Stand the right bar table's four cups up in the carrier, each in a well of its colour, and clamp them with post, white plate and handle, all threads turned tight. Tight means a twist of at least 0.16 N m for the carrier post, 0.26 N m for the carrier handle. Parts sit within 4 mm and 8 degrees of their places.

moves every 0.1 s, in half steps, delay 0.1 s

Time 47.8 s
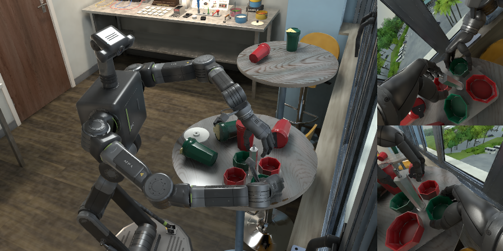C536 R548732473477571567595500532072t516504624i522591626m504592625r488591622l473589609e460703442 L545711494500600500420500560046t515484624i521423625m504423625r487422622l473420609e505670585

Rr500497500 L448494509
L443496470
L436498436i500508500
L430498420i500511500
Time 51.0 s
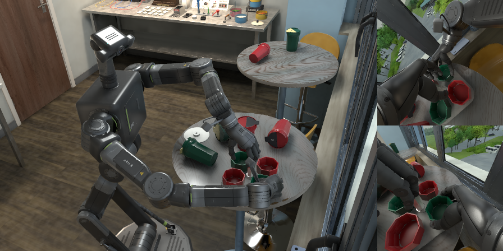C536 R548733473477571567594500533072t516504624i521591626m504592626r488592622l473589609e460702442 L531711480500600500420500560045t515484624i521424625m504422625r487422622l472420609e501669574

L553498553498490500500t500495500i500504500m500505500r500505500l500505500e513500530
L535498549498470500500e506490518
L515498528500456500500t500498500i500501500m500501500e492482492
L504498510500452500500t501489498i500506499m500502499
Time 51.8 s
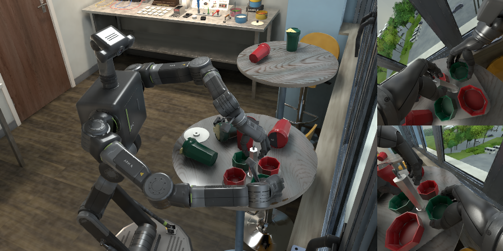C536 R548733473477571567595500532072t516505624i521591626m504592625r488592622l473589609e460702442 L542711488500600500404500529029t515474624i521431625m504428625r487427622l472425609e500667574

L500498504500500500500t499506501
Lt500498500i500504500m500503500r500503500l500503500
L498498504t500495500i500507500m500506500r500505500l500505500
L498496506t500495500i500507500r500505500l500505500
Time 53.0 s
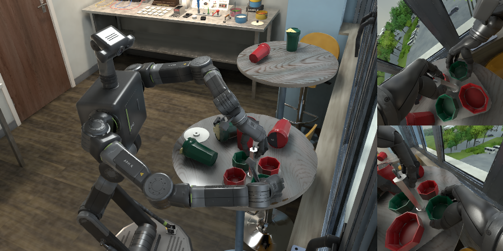C536 R548733473477571567595500532072t516505624i521592625m504592626r488592622l473589609e460702442 L542711489500600500408500538016t516470624i522440626m504436626r487443622l473441609e502668577

L500496502500538500500t501468485i496519492m500512494
L498496502500538500500t500464482i497522490m501513494
L496496502500538500500t500463481i498524489m501513494
L496496502498538500500
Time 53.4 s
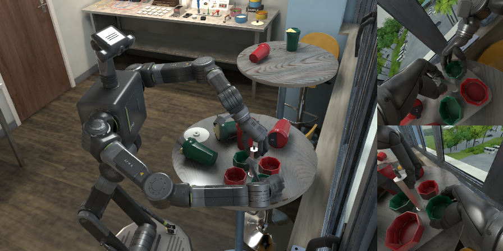C536 R549733474478571567595500532072t516505624i521592625m504592626r488592622l473589609e460703442 L542711490500600500421500561014t520468623i522440626m503437625r487444622l473442609e504670582

L496496502498538502500i494522490
Rt497530496 L498496504500536502500e504512504
L498496502500528500500t497465482m502513494
L496496502500520500500
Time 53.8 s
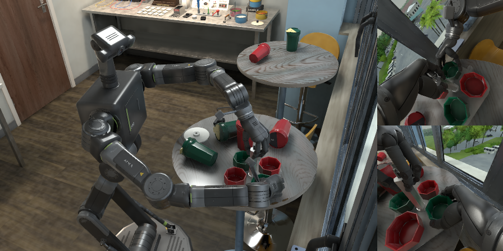C536 R549733473478571567595500531072t516505624i521592625m504592626r488592622l473589609e460702442 L542711490500600500440500580012t522467623i526441625m503438625r487444622l473442609e505674584

L496496502500514500500
L498496502500512500500t495467483m502515493
L498496502500512500500
L498496502500514502500t494468483m503516492
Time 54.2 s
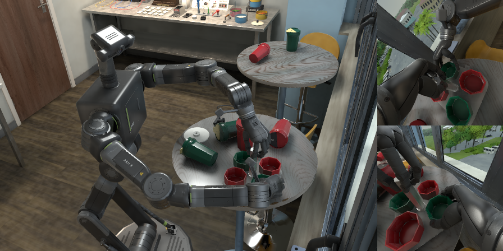C536 R549733473478571567595500531072t516505624i521592625m504592626r488592622l473589609e460702442 L542711490501600500449500586009t522465623i526444625m502437625r487444622l473442609e505675585

Rt496529496i500484500m501491499r501494501 L498496504500514502500
L498496502500514500500
R498498502500500500500 L498498502500500500500t492469483m503517492
Rt495530496r501496500
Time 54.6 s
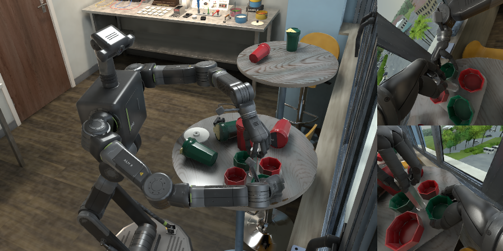C536 R549733473478571567595500531072t516505624i521592625m504592625r488592622l473589609e460702442 L542711490501600500457500590009t522464622i526444625m502436625r487444622l473442609e505676585

hold
Lt492469483m504518491
hold
Lt493473487i494518491m503516493
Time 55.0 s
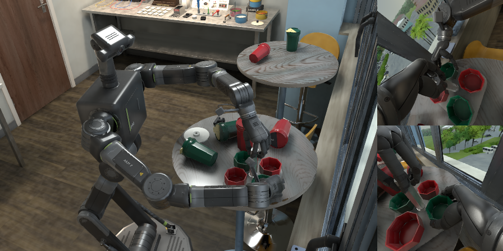C536 R549733473479571567595500530072t515505624i521592625m504592625r488592622l473589609e460702441 L542711490501600500455501589009t521464622i526445624m502436625r487444622l473442609e505676585

Lt496488496i496507497m501508497
Lt502500500i501500500m499502500
Lt504501500i504499500m499502499r500499500l500499500
Lt502501499i502498500m499501499r500497500l500497500
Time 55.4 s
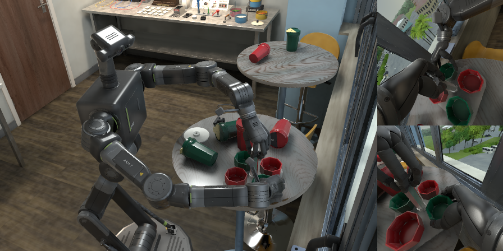C536 R549733473479571567595500530072t516505624i521592625m504593625r488593622l473589609e460702442 L542711489501600500455500589012t519466623i524445624m502433626r487444622l473442609e505676585

Lt501501499i501497500m500500499r500496500l500496500
Lt500504500i501494500m500497499r500494500l500494500
Lt497511501i500484500m501491499r501490500l499487500
R496498504 Lt495512502i497480501m502490500r500486500l499486500
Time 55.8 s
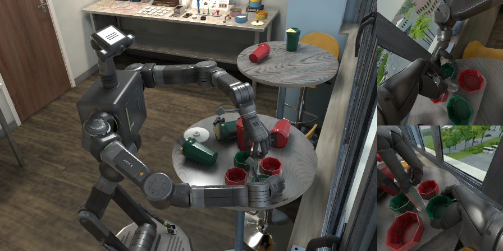C536 R549733473478571567595500530072t515505624i521592625m504593625r488593622l473589609e460702442 L542711490500600500455500589017t521468622i526441624m501432625r487440622l473438609e505676585

Li495485500m502495500l500490500
Lt497504501i496496501m502501501r500493500
Lt498502500i498502500
Rt497525498i500486501m500492500r500495501 Lr500499500l500499500
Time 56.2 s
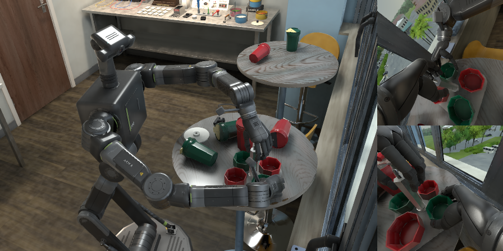C536 R549733473478571567595500531072t515505624i521592625m504593625r488593622l473589609e460702442 L542711490500600500455500589042t516480624i522423625m504424625r487426622l472424609e505676585

Rt499510500i500494500m500497500r500498500 L498498504
Rt500499500i500501500m500501500r500501500
Rt500499500l500501500
Rt499499500i500502500m500502500r500502500l500502499
Rt499499500i500502500m500502500r500503500l500503499
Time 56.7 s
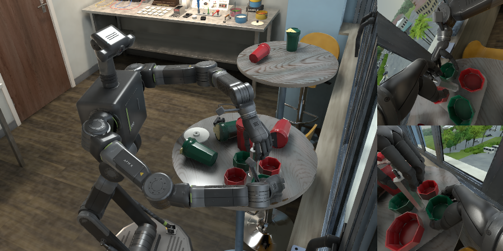C536 R549733473478571567595500531076t515503624i521594625m504594625r488594622l473590609e460702442 L542711490500600500455500589040t515481624i521425625m504426626r487425622l472423609e505676585

Rt500496500i500504500m500504500r500505500l500505498
Rt500489500i500508500m500509500r500509500l500508497
Rt500491500i500505500m500506500r500506500l499508496
Rt500496500i500501500m500502500r500502500
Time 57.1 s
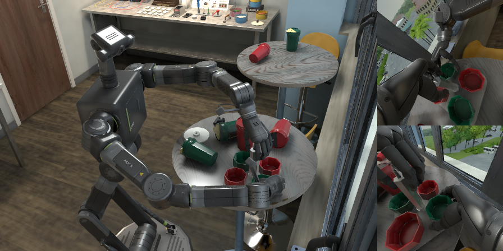C536 R549733473478571567595500531092t515494624i521601625m504601625r488602622l473596607e460702442 L542711490500600500455500589040t515481624i521425625m504426626r487425622l472423609e505676585

Rm500498500r499498500
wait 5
R498496502
R500490498 L498490502
R500484492 L498480504
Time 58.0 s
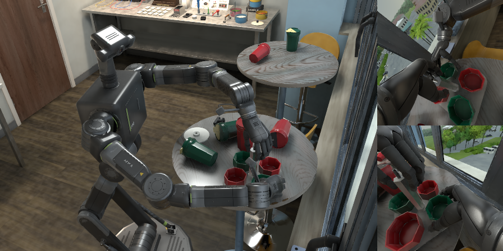C536 R549733473478571567595500531093t515493624i521601625m504600625r487601622l473597606e460702442 L542711490500600500455500589040t515481624i521425625m504426626r487425622l472423609e505676585

R502468488498504498500 L500462510500498500500
R504450486496508498500 L503448520500496498500t500502500i500498500m500498499r500498500l500498500
R500434504492514494500 L515450542502494496500t500508500i500493500m500492499r500492500l500492500
R491430532488520492500 L526468567506492496500t500513500i500488500m500487500r500487500l500487500
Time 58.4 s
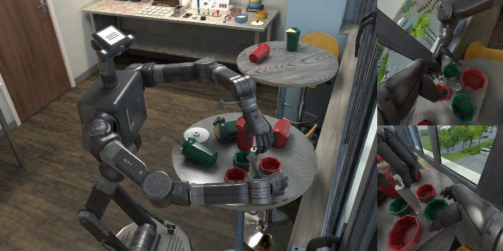C536 R550725470482572567596499527093t515493624i521601625m504600625r487601622l473597606e460699441 L543703492501600500454500589043t515482624i521424625m504424625r487424622l472422609e505673585

R483426552486524490500 L538478585506490494500t500516500i499484500m500484500r500484500l501488499e507482554
R476420571486530486500 L543480599508486492500t500517500i499483500m500483500r500484500l501489497
R472418585486532484500e457454463 L545480607510484492500t500514500i500487500m500487500r500488500l500490496
R465426595490530486500e475450477 L545480607510482492500t500508500
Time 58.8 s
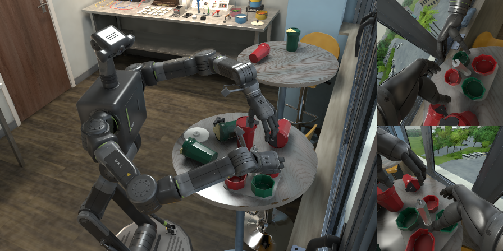C536 R548710481501580561599492508092t515493624i521601625m504600625r487601622l473597606e450694431 L552698510506600506446498584083t515502624i521404625m504404625r487404622l473406607e506669597

R465440597496528488500e488454490 L545480605510480490500
R465458601502526488500 L545480605512478488500
R465472603510524490500 L541480599512478488500
R467496607520524495500 L534482587508484490500
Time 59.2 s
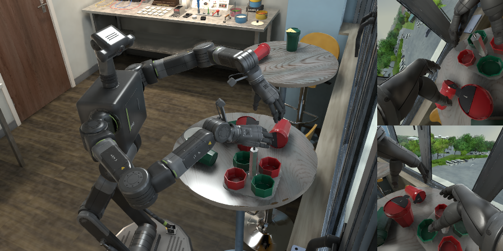C536 R541699501520580557598483489092t515493624i521601625m504600625r487601622l473597606e447685428 L562695532511598515434496575092t515507624i521399625m504400625r487400622l472400605e506666610

R471522601530522501500 L526484571504492494500
R484550584540516507500 L517490548
R498566560546512511500 L509494528500498500500e496494516
R509566536542508511500
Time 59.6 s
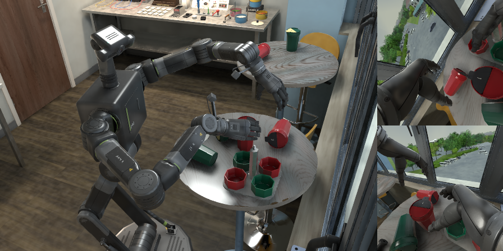C536 R537705521528566570596489472092t515493624i521601625m504600625r487601622l473597606e452691432 L567692546513597518430496571092t515507624i521399625m504400625r487400622l472400605e505665618

R511554522530504509500 L498496500
R508532514516502504500
R504512512506500502500
hold
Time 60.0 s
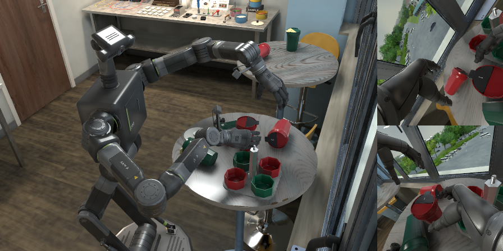C536 R540715526527553581595500469092t515493624i521601625m504600625r487601622l473597606e453703435 L567692546513597519429496571092t515507624i521399625m504400625r487400622l472400605e505664619

hold
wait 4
L498498500
R496498498
L496498500
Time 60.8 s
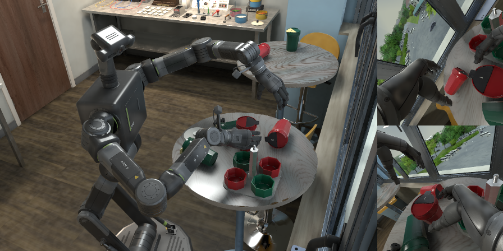C536 R540715526526553581595501469092t515493624i521601625m504600625r487601622l473597606e453704436 L567692546513597519429496571092t515507624i521399625m504400625r487400622l472400605e505664619

R498498500
hold
hold
R500504510
